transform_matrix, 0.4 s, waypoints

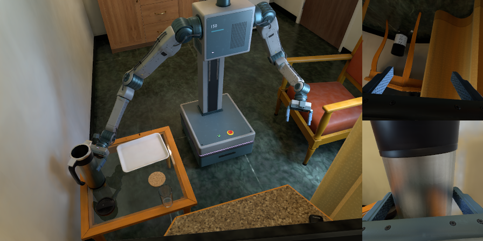R 398 -901 563, 80 -59 -9, -60 -80 0, 110. L 512 295 594, 72 -46 -51, 48 87 -10, 110. Camera 1348 -585 1692, -69 16 -70, 28 96 -6
right matrix: 0.076 -0.596 0.800 0.398 -0.050 -0.803 -0.594 -0.901 0.996 0.005 -0.091 0.563; gripper: 0.110
left matrix: -0.492 0.484 0.723 0.512 0.172 0.869 -0.464 0.295 -0.853 -0.104 -0.511 0.594; gripper: 0.110

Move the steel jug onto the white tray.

right matrix: 0.076 -0.597 0.799 0.402 -0.051 -0.802 -0.595 -0.903 0.996 0.004 -0.091 0.562; gripper: 0.070
left matrix: -0.491 0.484 0.724 0.512 0.171 0.869 -0.465 0.295 -0.854 -0.105 -0.509 0.594
